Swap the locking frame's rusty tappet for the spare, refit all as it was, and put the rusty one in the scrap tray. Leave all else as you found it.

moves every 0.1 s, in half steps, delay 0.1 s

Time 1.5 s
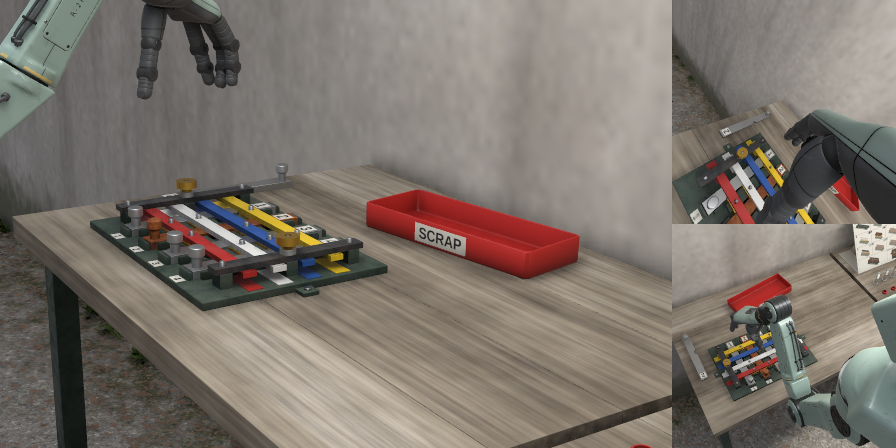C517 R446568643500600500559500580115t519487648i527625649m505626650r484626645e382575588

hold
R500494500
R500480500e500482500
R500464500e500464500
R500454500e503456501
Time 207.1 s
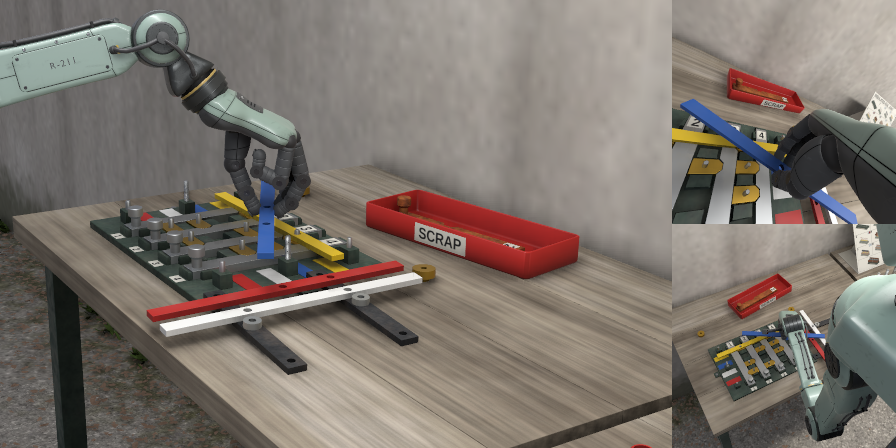C517 R478603613505600502599494512014t519539649i531572650m509572650r487552567e364556576

R477496563500462500500
R477498563502462499500t502525491i499489497m499487494
R479496562501464497500t502526490i499488496m499486493
R481496555501468497500
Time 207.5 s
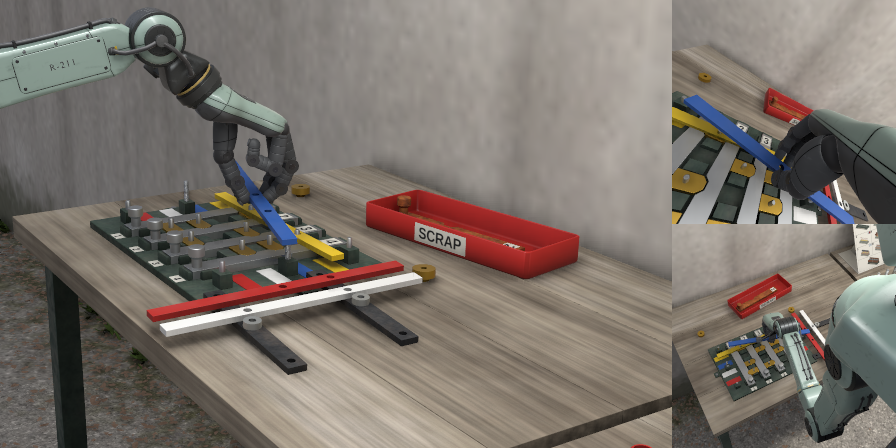C517 R473603627506600503592493539014t520539648i531573650m509572650r487552567e364556576

R482500548502472499500
R488520530500480500500
R493540516500490500500
R496546506
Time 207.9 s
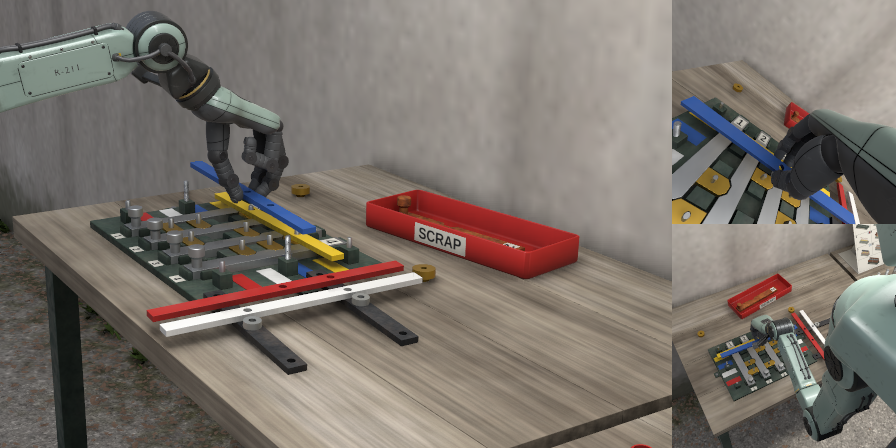C517 R470606634506600503585493553014t520539648i531572649m509572650r487552567e365556577

R498540501
R500522500
hold
hold
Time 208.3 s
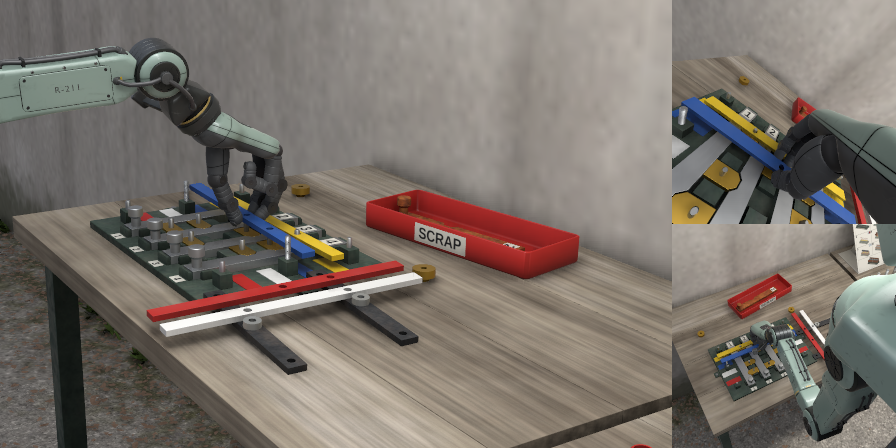C517 R470614635506600504584493553014t520539648i531572649m509572650r487552567e365556577

R499496498
hold
hold
hold
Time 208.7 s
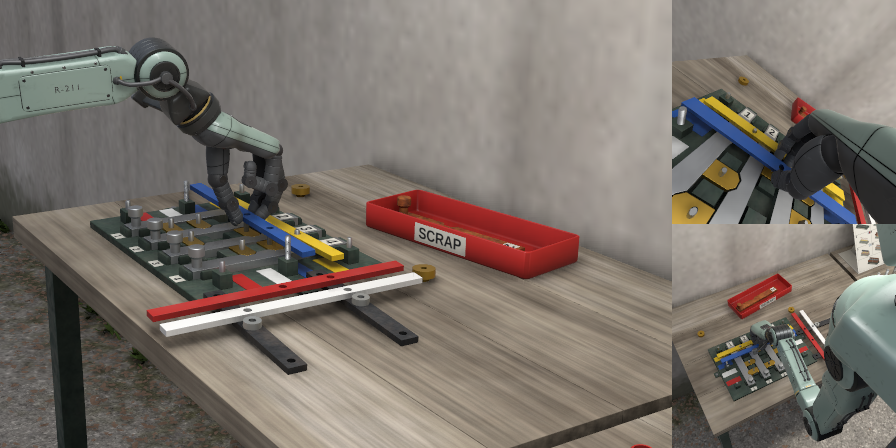C517 R470613634506600504584493553014t520539648i531572649m509572650r487552567e365556577

R498498501498498501500
R498498501497498503500
R499500503495498504500
R499502503
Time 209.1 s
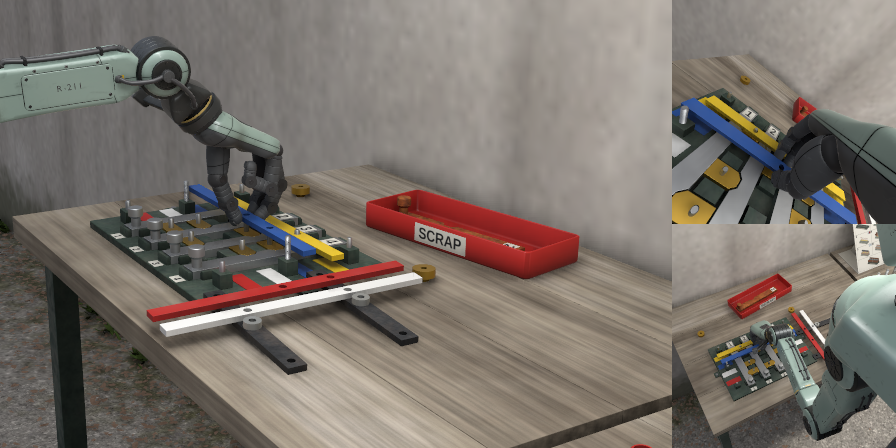C517 R470614635504600502584496554014t520539648i531572649m509572650r487552567e366556578

R500506500498500501500
R500510500498500501500
R500508500
R500504500
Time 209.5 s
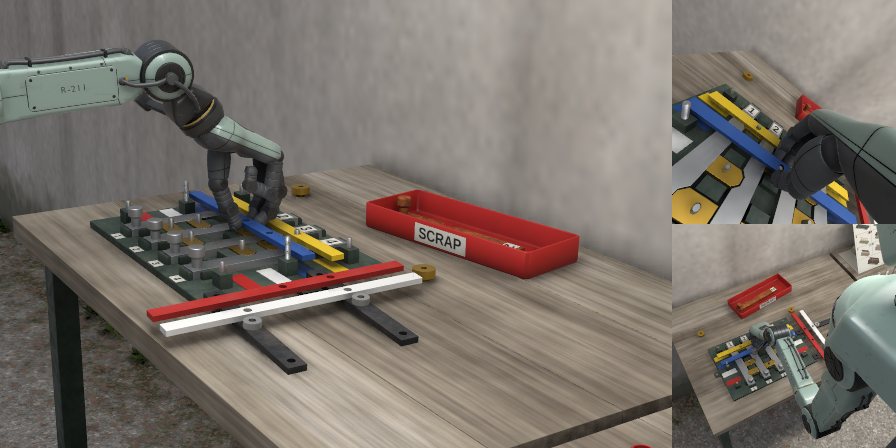C517 R470616635504600500584497555014t520539648i531572649m509572650r487552567e367556578

R500502500
hold
hold
hold
hold
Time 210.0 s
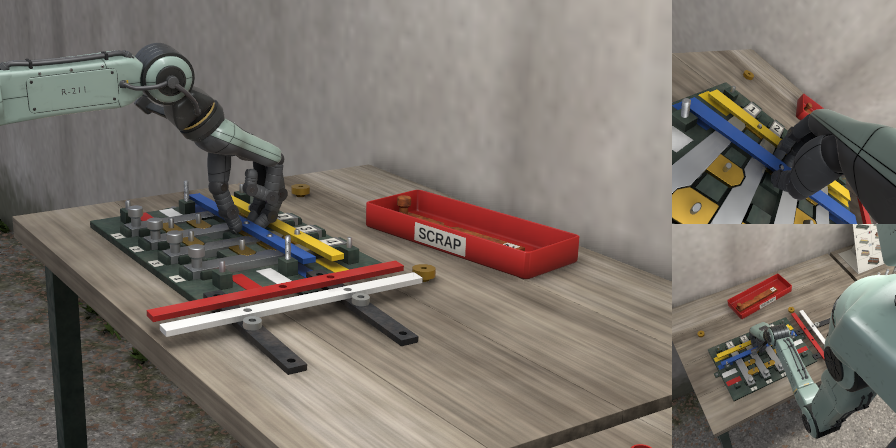C517 R470617635504600500584497555014t520539648i531572649m509572650r487552567e367556578

R499500498t501514496i499494498m499492497
Rt500501500i500499500m500499500
Rt500499500i500501500m500501500
hold
R498500501t500499499i500500499m500500499
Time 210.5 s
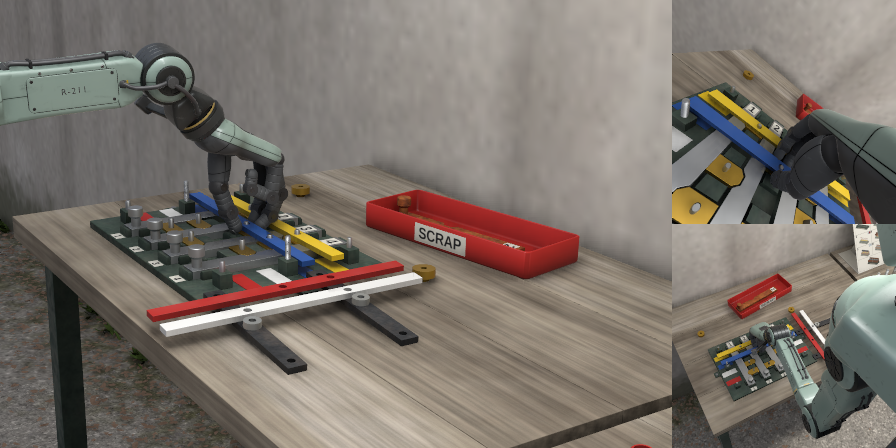C517 R470617635504600500584497555017t520538649i531574650m509574651r487552567e367556578

Rt500499500i500501500m500501500
Rt500496500i500504500m500504500
hold
Ri500502500
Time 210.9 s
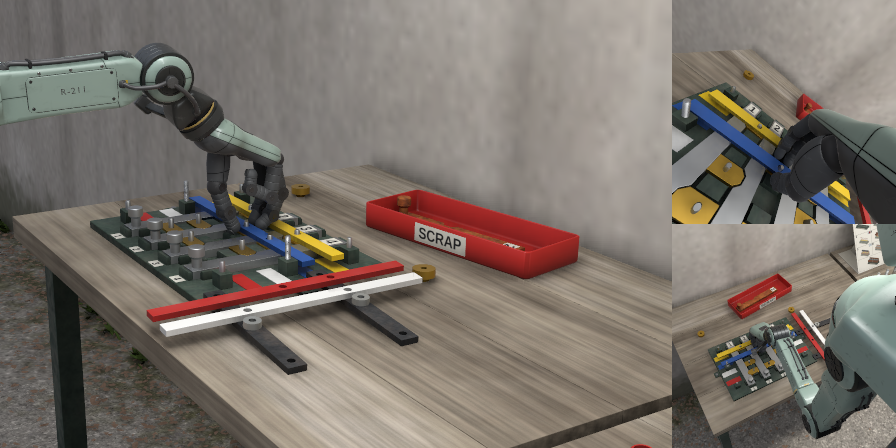C517 R469617635504600500584497555024t520534648i531578649m509577650r487552567e367556578

Ri500499500
Ri500499500
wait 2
R501482497
R502464495500502500500
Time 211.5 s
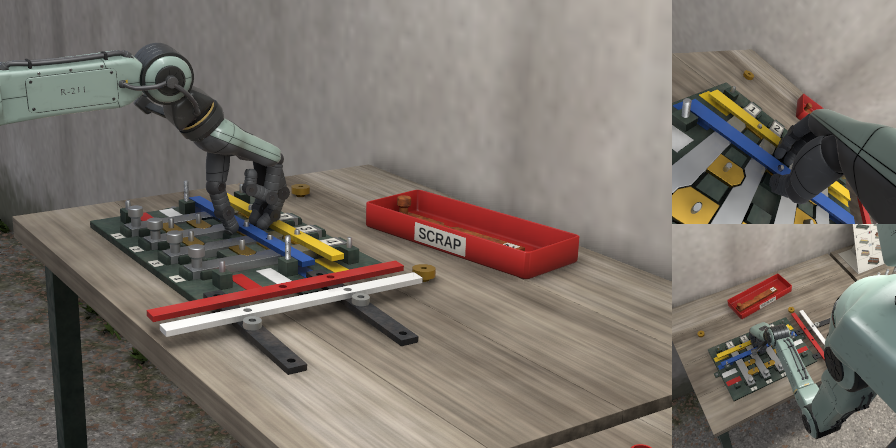C517 R470615635504600500584497555025t520533648i531577649m509578650r487552567e367556578

R504448488500510500500i500501500m500501499r500498505
R506440476500516500500r500498506
R511454463500524500500m499501500r500499508
R514478454501532502500r500499507
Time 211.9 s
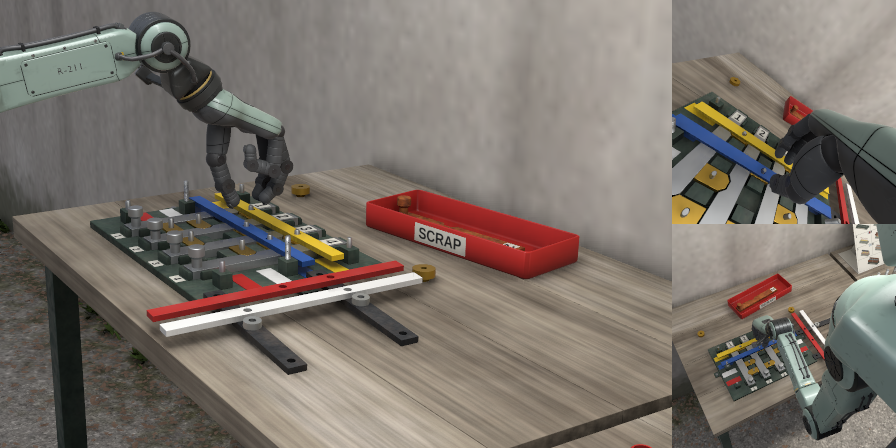C517 R471604629504600500590496544026t520533648i531578649m509579650r487550574e366556577

R515494451501534502500r500499506
R518498448500534500500
R518500448499534498500
R516500448499536498500i499501500
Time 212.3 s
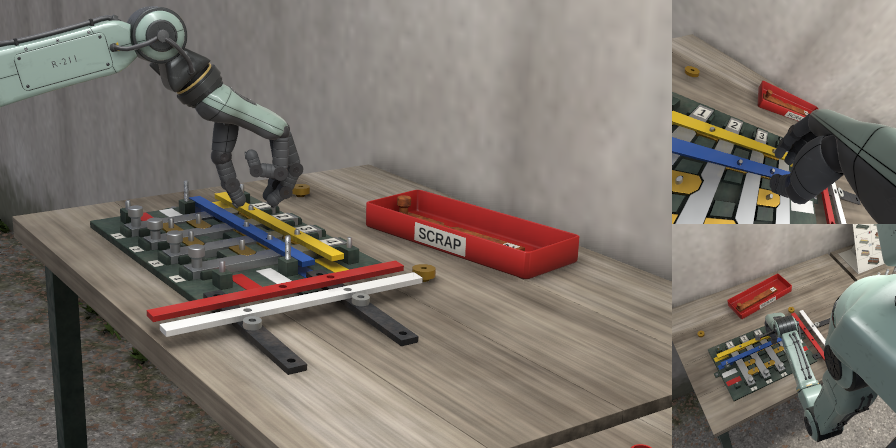C517 R475603618504600500598496519026t520533648i531578649m508579650r487549579e364556576

R516500448500536500500
R516500448498534501500
R516500448498534501500
R516500448500536500500
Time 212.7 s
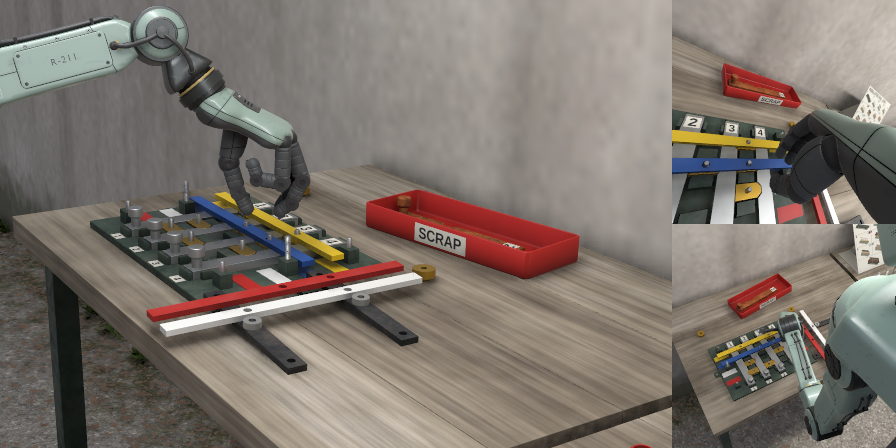C517 R478603606503600500600497492027t520533648i530579649m508579650r487549579e365556576

R516500448500536500500
R516500448498534501500
R516500448498534501500
R516500448500534500500
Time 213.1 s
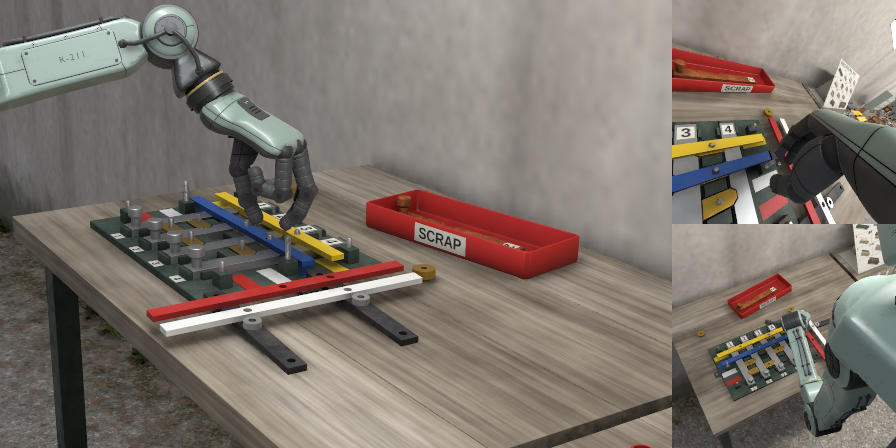C517 R482603594503600499594497465027t520533648i530579649m508579650r487549579e369555577

R516498448500534500500
R516500448498536501500
R516500448498536501500
R516500448500534500500
